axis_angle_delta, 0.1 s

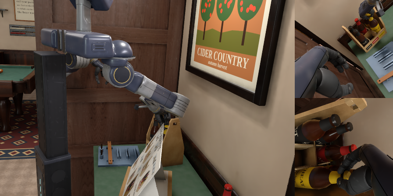R 527 1 230, 21 -35 -91, 87 49 2, 10, tips 13 33 124, 22 52 122, 5 64 126, -10 43 56, -22 42 51. L 303 363 443, 0 -1 -100, -87 50 0, 31, tips 15 -24 125, 24 -70 125, 7 -70 125, -10 -40 66, -22 -39 59. Base. Camera -406 -1053 788, 58 77 -27, 81 -59 6

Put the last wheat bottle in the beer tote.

right position: -0.7 -0.5 -0.3; gripper: 0.0; thumb: 0.3 1.6 -0.5; index: 0.1 0.0 0.0; middle: 0.0 -1.6 -0.8; ring: 0.0 0.0 0.0; little: 0.0 0.0 0.0
left position: 0.0 0.0 0.0; rotation: 0.77 0.64 0.01 0.1; gripper: 3.1; thumb: 0.0 0.0 0.0; middle: 0.0 0.1 0.0; ring: 0.0 0.0 0.0; little: 0.0 0.0 0.0
base: 0.0 0.0 0.0
